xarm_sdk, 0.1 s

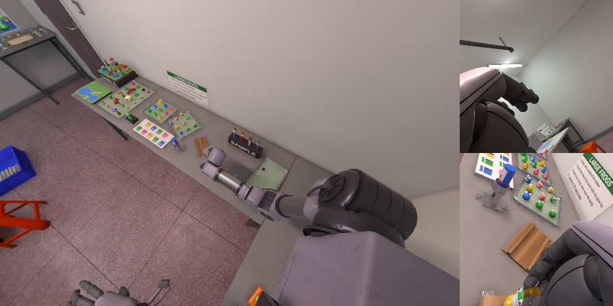R 534 -345 161, 1 0 -100, 87 -49 0, 7, tips 14 34 124, 21 56 126, 5 56 125, -12 43 56, -28 40 51. L 443 258 384, 75 26 -61, -59 -16 -79, 96, tips 15 12 123, 26 -105 124, 5 -106 125, -16 -106 122, -40 -102 103. Base. Camera 197 -55 983, 28 -42 -87, -83 -55 0
right.set_servo_cartesian([533.9, -345.2, 160.6, 179.7, -0.2, 60.8])
right.set_gripper_position(60)
right.move_thumb(13.5, 34.4, 123.9)
right.move_index(21.2, 56.1, 125.6)
right.move_middle(5.0, 56.2, 125.0)
right.move_ring(-11.8, 42.7, 55.5)
right.move_little(-27.8, 40.3, 50.8)
left.set_servo_cartesian([443.1, 257.5, 383.7, -127.5, 1.7, -72.0])
left.set_gripper_position(850)
left.move_thumb(15.0, 12.0, 123.1)
left.move_index(25.9, -105.4, 124.4)
left.move_middle(5.0, -106.2, 125.3)
left.move_ring(-16.1, -106.3, 121.7)
left.move_little(-39.7, -102.0, 103.2)
base.move(0.0, 0.0, 0.0)

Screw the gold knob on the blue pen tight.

right.set_servo_cartesian([532.8, -345.0, 160.2, 180.1, -0.1, 60.4])
right.set_gripper_position(58)
right.move_thumb(12.6, 35.0, 123.7)
right.move_index(21.2, 55.7, 126.1)
right.move_middle(5.0, 56.4, 125.2)
right.move_ring(-11.6, 42.3, 55.6)
right.move_little(-27.4, 39.5, 51.3)
left.set_servo_cartesian([443.1, 257.4, 383.8, -127.5, 1.7, -72.0])
base.move(0.1, 0.0, 0.0)
